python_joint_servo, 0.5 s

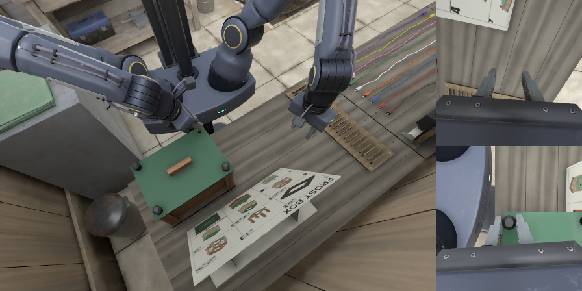R joints 41 22 69 135 -19 42 -61, 260 -57 237, -11 43 -90, 97 25 0, 23. L joints 27 25 33 112 -41 56 -40, 410 239 200, 0 -1 -100, -94 -35 0, 44. Torso joints 582. Base. Camera 646 -93 777, -46 11 -88, 39 92 -9
right.servo_j([0.709, 0.376, 1.211, 2.355, -0.328, 0.731, -1.064])
right.gripper.move(0.023)
left.servo_j([0.475, 0.429, 0.568, 1.960, -0.713, 0.970, -0.702])
left.gripper.move(0.044)
torso.move(0.582)
base.move(0.000, 0.000, 0.000)

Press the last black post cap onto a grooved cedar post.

right.servo_j([0.669, 0.401, 1.161, 2.359, -0.367, 0.705, -1.044])
right.gripper.move(0.000)
